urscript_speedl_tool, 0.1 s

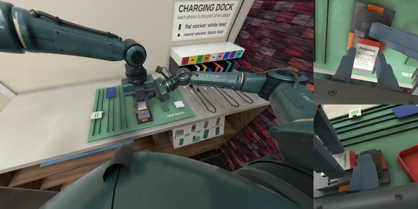R -66 344 350, -87 45 -20, -23 0 97, 0. L -66 327 308, 1 100 0, 96 -1 27, 33. Base. Head -15 47. Camera 394, 0 73 68, 100 0 0

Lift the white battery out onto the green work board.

speedl(in_tool([0.000, 0.000, 0.000, 0.00, 0.00, 0.00]), a=5) # right
rq_move(255) # right
speedl(in_tool([0.003, 0.008, -0.001, 0.00, 0.00, 0.00]), a=5) # left
rq_move(255) # left
set_base([0.000, 0.000, 0.00])
set_head([0.00, 0.00])
